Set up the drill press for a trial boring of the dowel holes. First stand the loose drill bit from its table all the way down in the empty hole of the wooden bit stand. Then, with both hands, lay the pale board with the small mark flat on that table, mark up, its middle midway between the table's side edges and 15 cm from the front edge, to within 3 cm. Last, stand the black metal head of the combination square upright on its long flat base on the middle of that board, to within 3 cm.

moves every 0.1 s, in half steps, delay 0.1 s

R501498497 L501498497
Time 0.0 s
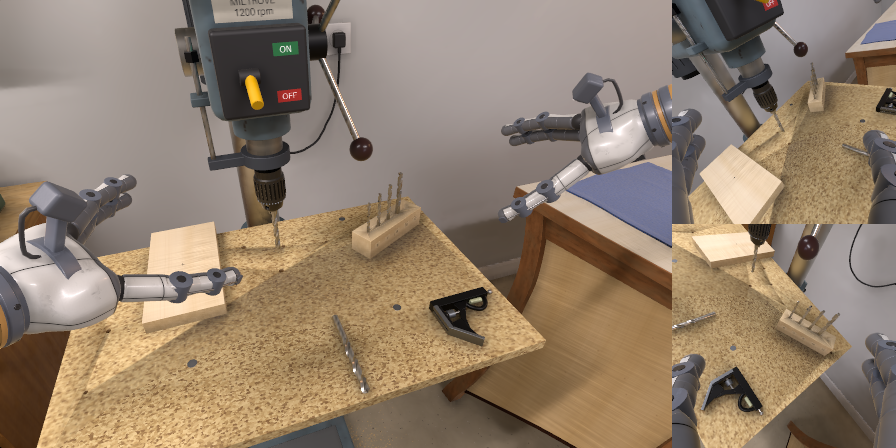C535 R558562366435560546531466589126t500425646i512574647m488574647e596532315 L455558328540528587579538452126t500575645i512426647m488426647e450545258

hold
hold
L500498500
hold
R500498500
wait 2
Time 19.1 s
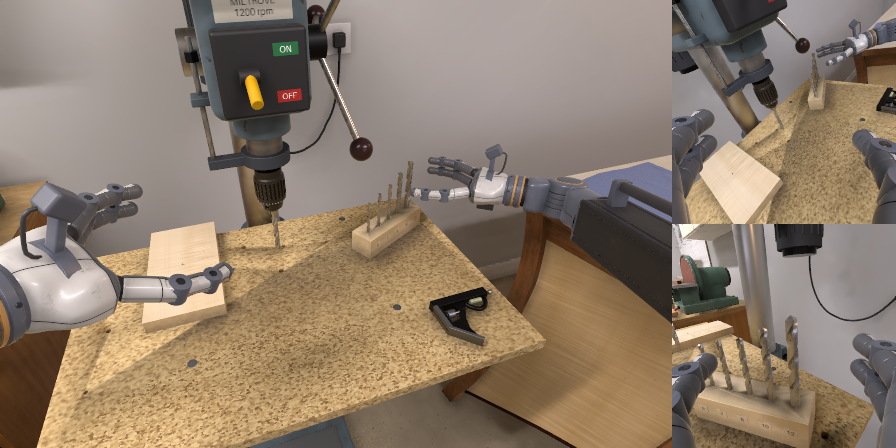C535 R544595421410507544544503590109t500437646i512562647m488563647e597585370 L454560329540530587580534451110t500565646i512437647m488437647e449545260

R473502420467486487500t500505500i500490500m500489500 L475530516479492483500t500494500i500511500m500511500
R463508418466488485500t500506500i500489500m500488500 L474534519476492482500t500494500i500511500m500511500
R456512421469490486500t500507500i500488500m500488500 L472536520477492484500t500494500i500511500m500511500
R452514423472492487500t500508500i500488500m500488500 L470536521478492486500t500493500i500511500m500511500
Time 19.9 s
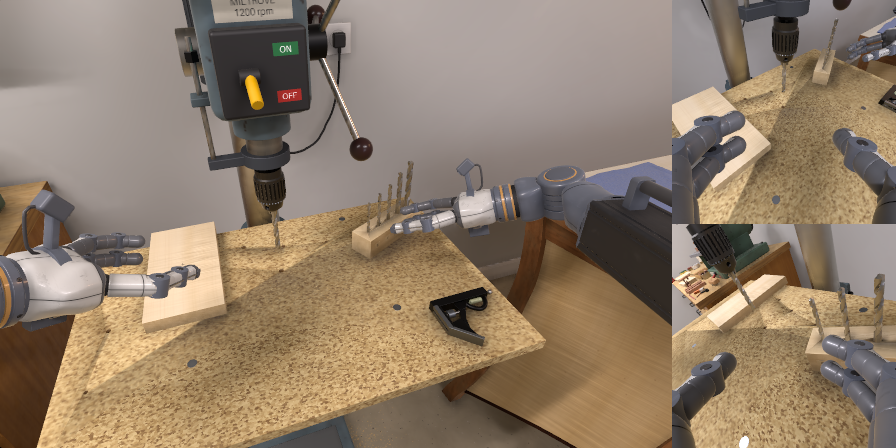C535 R527599389410538523537533587067t500453646i512537647m488537647e583573350 L442575338539548579589500455069t500548646i512462647m488462647e437549273

R434510436480500485500t500510500i500489500m500490500 L467536520481490489500t500491500i500513500m500513500
R430508440482502484500t500512500i500495500m500495500 L468536522481490489500t500489500i500512500m500512500
R426506442482502484500t500512500i500496500m500496500 L466536523480490490500t500488500i500506500m500506500
R423504446483504484500t500512500 L466536523480490490500t500487500i500504500m500504500
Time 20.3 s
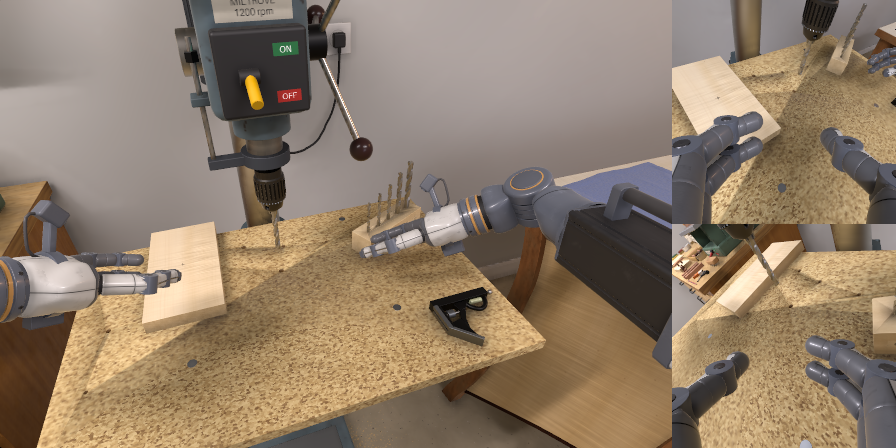C535 R513602375415550517541542581043t500464646i512525647m488525647e569569340 L434584343539555574592486463043t500537646i512477647m488477647e430552281

R421502451483506484500t500506498i500493498m500493498 L468534522480488490500t500487500
R418500457485508483500t500503500i500499500m500499500 L468534522480486490500t500493498i500507498m500507498
R414498463485508483500t500507498i500495499m500495499 L468536522478486491500t500496500i500501500m500501500
R410496469486510484500t500515496i500491497m500491497 L470538521478486491500t500498500
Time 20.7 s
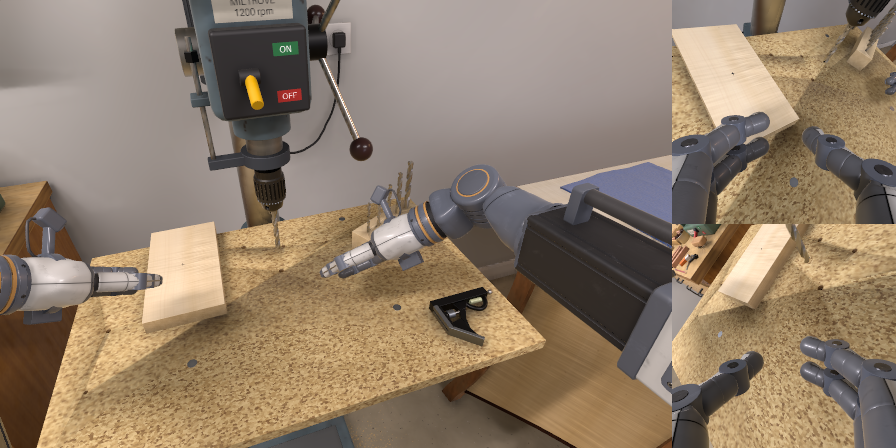C535 R496604365423562514550546573029t500475645i512520646m488520646e552564333 L427592348537563568593473474024t500523646i512481647m488481647e423554289

R409492477488512484500t500501501i500502501m500502501 L470536521478486491500
R408492484490514483500t500496502m500505501 L472534520478486491500
R408492493492514484500i500507502 L475534518478484491500
R408494502492518484500 L482534517481484492500
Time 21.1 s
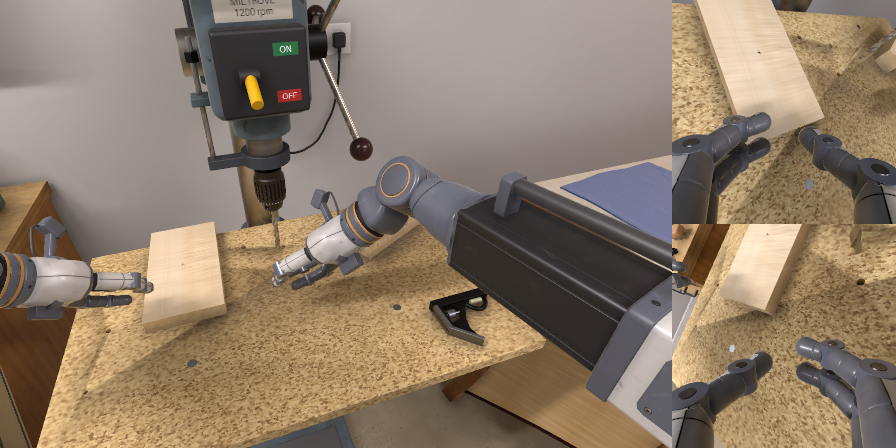C535 R476604361433573514562546564023t500480645i512520646m488519646e530559331 L420601352536571560592463489022t500521646i512481647m488481647e417558298

R412498511495520485500 L487530515481486493500
R420504518496520486500 L491524513484490494500
R431512524499520489500 L494520510488492497500
R448520525501516493500 L494516507490492498500
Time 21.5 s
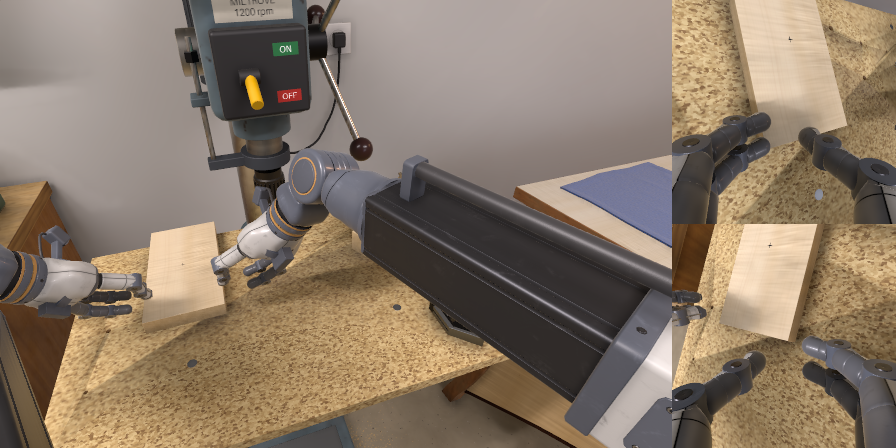C535 R458604363444581518575540553029t500477646i512523647m488523646e508555332 L417608356535577554590457503022t500521646i512481647m488481647e414561305

R468526522500510496500 L497510504495494498500
R484522517 L501504502497498499500
R492516511
R497508504
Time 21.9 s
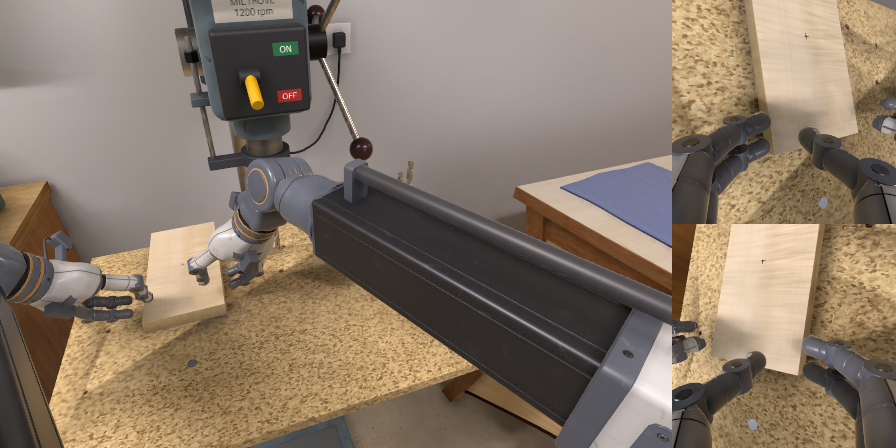C535 R449610368449583523581537546029t500477646i512523647m488523646e497558335 L415612357534579551589456509022t500521646i512481647m488481647e413562308

R501502502
hold
R502496499
hold
